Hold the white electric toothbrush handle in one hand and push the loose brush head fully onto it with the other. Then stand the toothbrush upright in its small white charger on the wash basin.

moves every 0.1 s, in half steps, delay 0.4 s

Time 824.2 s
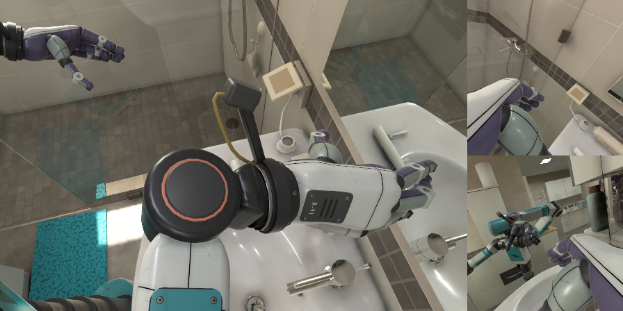C561 R536571293553552567584481449093t515490622i521603619m504605623r487605619l472601598e482559193 L432604362577553466469484406093t515510622i521397619m504395623r487394619l472398598e329634363

hold
R499500502 L500500500m500501500
R500500500 Li498500500m500515501r500508502l500502501
Li496500500m500539494r500536501l501519507
Li495500500m501558477r501558485l504543503
Lm502551466r503561465l509561482
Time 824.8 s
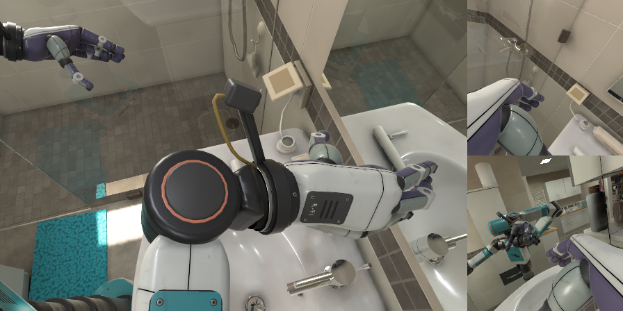C561 R536571293553552567584481449093t515490622i521603619m504605623r487605619l472601598e482559193 L432604362577553466469485406093t515510622i521397619m504395623r487394619l472398598e329634363

Lm502530470r504539462l509549468
R500500500 Li499500500r503517472
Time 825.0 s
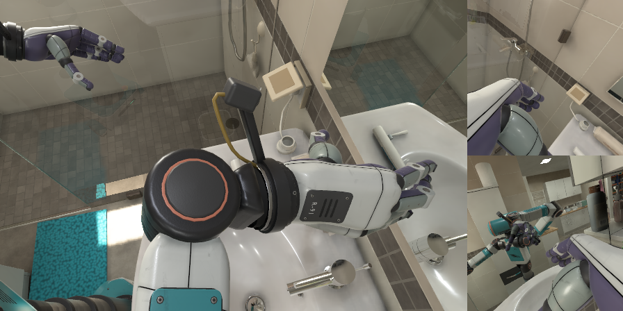C561 R536571293553552567584481449093t515490622i521603619m504605623r487605619l472601598e483559193 L432604363577553466469484406093t515510622i520397619m504404624r487399621l472400599e329634363

Lm501503493r501503489l503507484
Lr500501494
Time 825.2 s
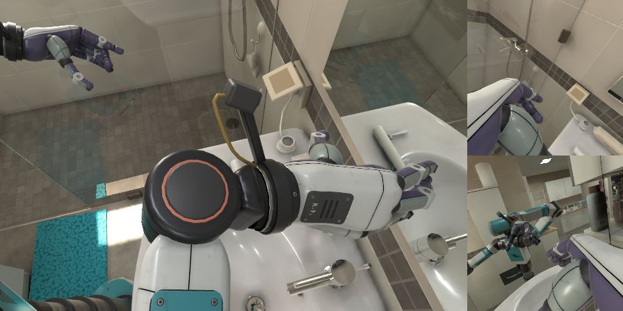C561 R536571293553552567584481449093t515490622i521603619m504605623r487605619l472601598e483559193 L432604362577553466469484406074t515510622i517397619m505444611r487441615l474429605e329634363

R495500496503502503500t500504500i500497501m500496500r500496500l500498501 L502502501504504500500t500496500i500503501r500501496l501501497
R489504489507504509500t500507500i500494502m500493500r500493500l500495503 L508504501509510499500t500492500i500506502r500501497
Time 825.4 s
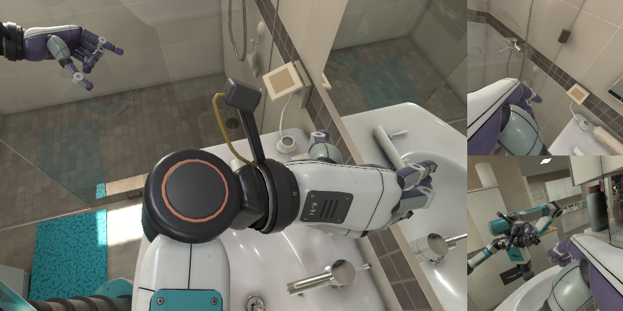C561 R536571293553552567584481449093t515490622i521603619m504605623r487605619l472601598e483559193 L432604362577553466469484406065t515510622i516397619m506462591r491466588l480464582e329634363

R482508480513508516500t500510500i500491503m500490500r500490500l500493504 L515508501513516499500t500490500i500509503
R476512474517510524500t500511500i500490503m500489500r500490500l500494503 L520510499520522497500t500490499i499510502
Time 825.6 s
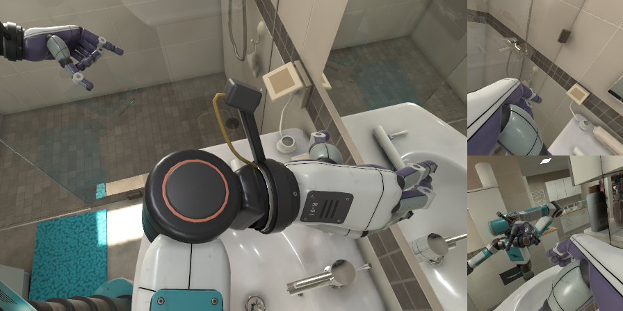C561 R536571293553552567584481449093t515490622i521603619m504605623r487605619l472601598e483559193 L432604362577553466469484406065t515510622i516397619m506463587r491468581l481467573e329634363

R472516472518512526500t500511500i500489502m500489500r500489500l501493503 L522512500525526497500t500490496i499510497
R471516470520512527500t500511500i500489501m500489500r500489500l501492503 L523512500524526499500t500489489i500510492
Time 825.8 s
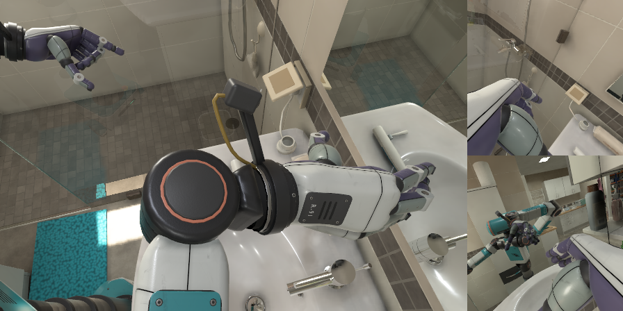C561 R535571293553552567583483448093t515492622i521602620m504603623r488603620l472600599e483559193 L432604363576554465467487407062t515508622i516398619m507463587r491468579l481468572e329634363

R473516470520512527500t500510500m500489500r500489500l501491503 L523512500524526499500t500490487i500510487
R475518471520512527500t500507500i500494500m500495500r500496500l500492503 L524512499525526497500t501490489i501510487
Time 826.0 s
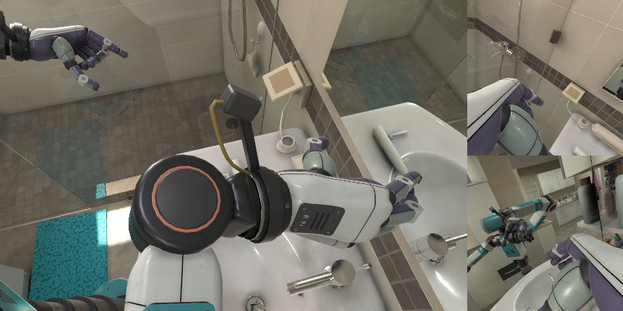C561 R534572291552552568583490445086t515497622i521598621m504598623r488598620l472597601e483561192 L433605363575555463462490408055t515503622i516402620m507463587r491469579l481468571e330635363

R474518473520512527500t500505500i500496500m500495500r500496500l500497501 L523512500525526497500t501491492i501510491
R474518473518510526500t500506499i500491500m500497499l500497501 L522512500524526499500t501490495i502510496
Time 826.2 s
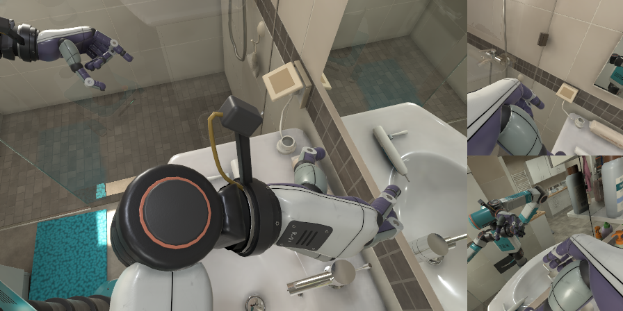C561 R530574287549551570580505440069t515505622i521589623m504590623r488590620l472592603e483563189 L436607362571559461451502413042t515494620i515411620m507463587r491469578l481468571e330637363

R477520472518510526500t500495500i500498500m500498500r500499500l500499500 L524512499522526498500t501490497i501509499
R478524472519510529500t500496500r500499500l500498500 L525512501522526498500t501496498
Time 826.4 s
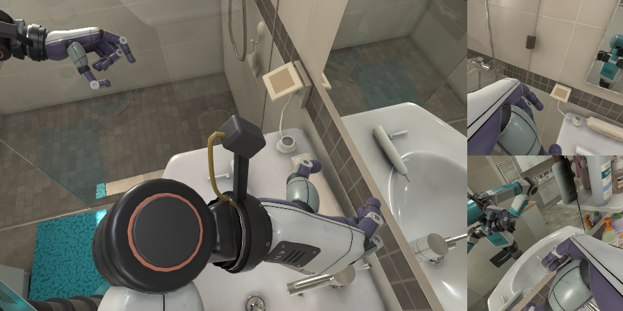C561 R527576284547551572576518438057t515511622i521584623m504583623r488583620l473586605e483565187 L439608362567562460442510419032t515488611i515418612m507463587r491469578l481468571e331637363

R478524474519510529500t500499500 L525512501525526497500t501497499
R478524474517510528500t501515498i500493500m500496500 L524512499525528497500t500498500i500502500
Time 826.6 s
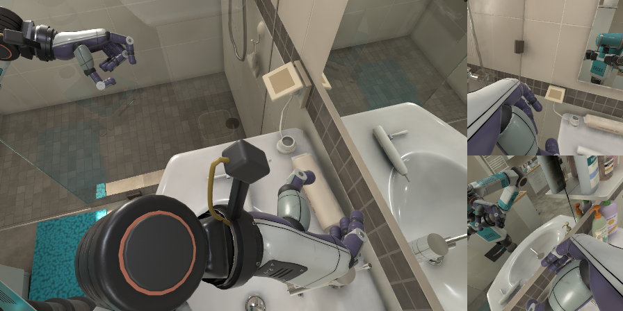C561 R523578281545550574571531436052t515514622i521581623m504581623r488582620l472584606e484569185 L441610362564566459435518427023t516482606i516424606m507463587r491469578l481468571e332638362

R479524477517510528500t500501500i500501500m500499500l500503500e508544484 L524512499524528499500t499501500i500502499
R480526479520508527500t500502500i499500500l500501500e493532478 L524512499524526499500t500497499i501506497m500501498r500501497l501500498
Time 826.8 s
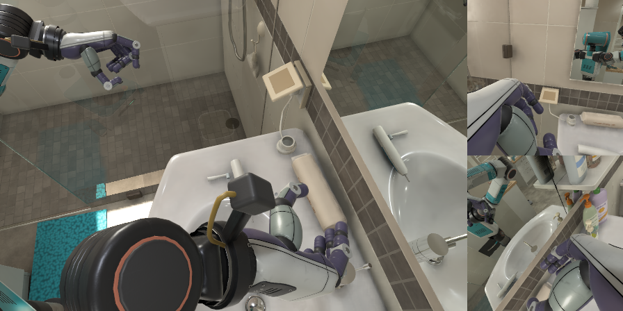C561 R521580278543549576565542437050t515514622i521578623m504580623r488581620l472583606e485573183 L444611362560569459428524436014t517476604i517430606m507463587r491469578l481468571e334639362

R482530480520508527500t499495501i500504500m500502500e484526470 L522512500525524497500t500499500i500500499m499500500r500500499l501500500
R480530479519508529500i500502500 L520512497525526497500t500498500i500502500l501500500
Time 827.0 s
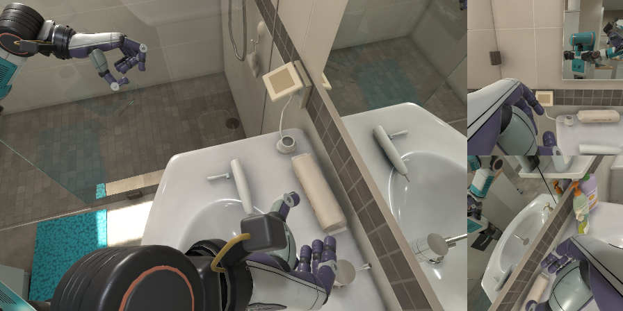C561 R518583275541547578557554438051t515513622i521579623m504580623r488581620l472582606e486578181 L447613362556572459422531446012t517475604i517431606m507463587r491469578l481468571e336639362

R481532482516506530500t500498500l500499500 L522514498524526499500i499497501m500500501r500500501
R484536485516506530500 L522520498524526499500
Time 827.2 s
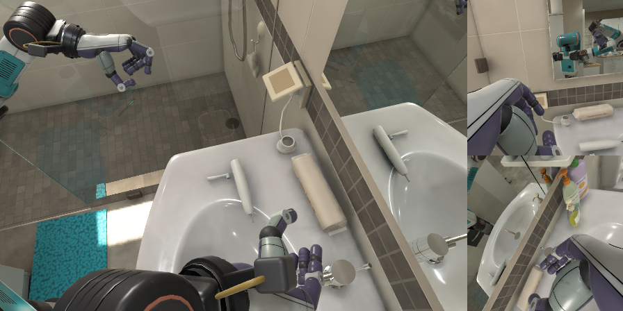C561 R516586273538546580549564440044t515519622i521577623m504578623r488581620l472583606e487583179 L449614362552575460417536458011t517474604i517432605m507463587r491469578l481468571e339639362

R487538489519506529500 L520524497524526499500t501500500
R486540491519506529500 L520526497525526497500
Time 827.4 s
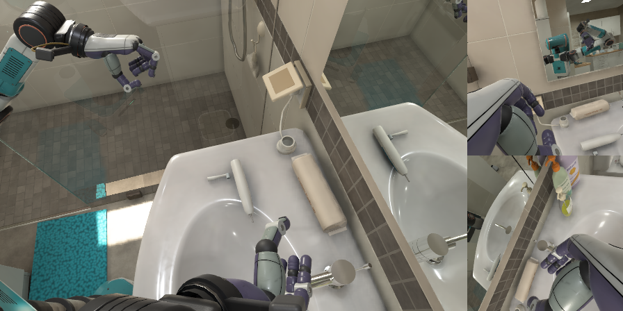C561 R514589271536543583540573445047t515517622i521579623m504579623r488581620l472583606e485587176 L452616362550578463414540470008t517473604i518434604m506464586r491469577l482468570e342639362

R487544495516504530500 L522528498525526497500
R489546500516502530500 L523530496524526499500
